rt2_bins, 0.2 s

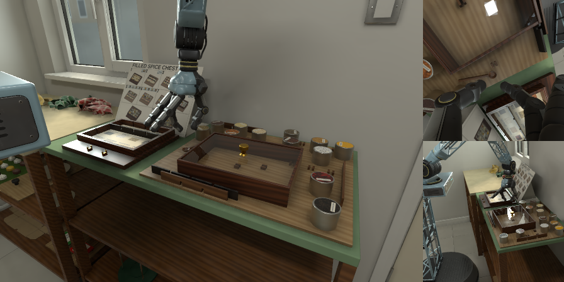R 619 107 109, -7 2 -100, -95 30 7, 29, tips 0 -28 176, 30 124 158, 0 25 178, -30 123 158. Base. Camera 94 -457 381, 69 60 -40, 66 -76 0

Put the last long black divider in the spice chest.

0 84 114 130 130 130 164 234 128 130 126 128 126 128 128 123 126 128 127 128 128 128 128
